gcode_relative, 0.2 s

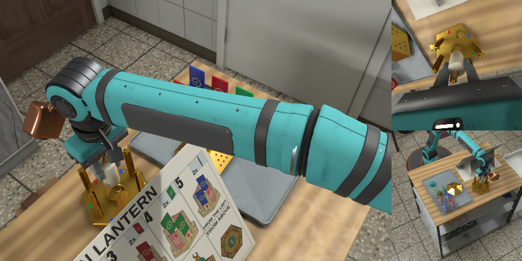R 741 401 931, 0 0 -100, -27 96 0, 35. Base. Camera 259 492 1581, 54 -35 -77, -56 -83 -2

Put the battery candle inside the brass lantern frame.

G91 G1 X-0.3 Y0.0 Z-26.9 A0.0 B0.0 C0.0 S0.0
